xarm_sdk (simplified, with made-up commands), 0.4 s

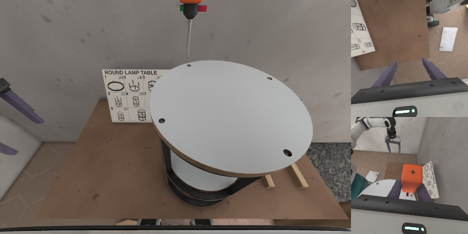R 477 -15 1216, 7 70 -71, 99 -11 -1, 41. L 348 421 932, 0 0 -100, -100 4 0, 90. Base. Head 0 50. Camera 147 0 1243, 64 0 -77, 0 -100 0
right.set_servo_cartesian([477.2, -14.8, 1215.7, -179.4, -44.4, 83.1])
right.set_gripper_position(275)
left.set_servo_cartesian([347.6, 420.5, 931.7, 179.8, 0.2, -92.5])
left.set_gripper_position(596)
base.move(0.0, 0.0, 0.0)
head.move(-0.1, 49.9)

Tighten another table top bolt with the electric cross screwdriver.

right.set_servo_cartesian([505.6, -23.2, 1196.7, -179.5, -44.3, 80.8])
right.set_gripper_position(210)
left.set_servo_cartesian([347.5, 420.4, 931.4, 179.8, 0.1, -92.5])
base.move(-0.1, 0.0, 0.0)
